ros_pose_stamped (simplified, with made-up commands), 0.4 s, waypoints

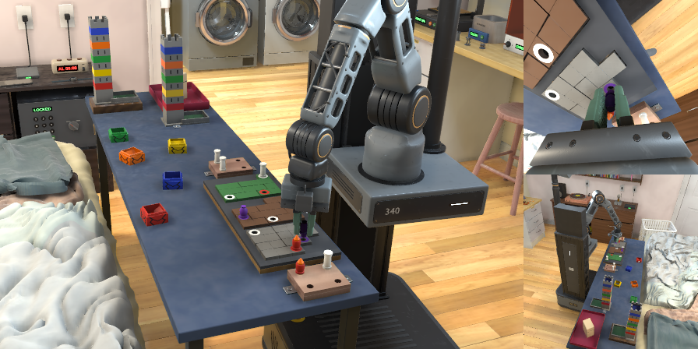R 255 -287 56, 0 0 -100, 42 91 0, 15. Base. Camera 1347 -699 707, -87 25 -42, 27 96 3
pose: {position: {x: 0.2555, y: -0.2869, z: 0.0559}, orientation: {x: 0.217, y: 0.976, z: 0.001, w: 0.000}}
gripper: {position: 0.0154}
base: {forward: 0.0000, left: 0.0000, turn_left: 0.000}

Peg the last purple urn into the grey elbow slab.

pose: {position: {x: 0.2559, y: -0.2871, z: 0.0535}, orientation: {x: 0.218, y: 0.976, z: 0.000, w: 0.000}}
gripper: {position: 0.0004}
base: {forward: 0.0003, left: 0.0000, turn_left: 0.000}
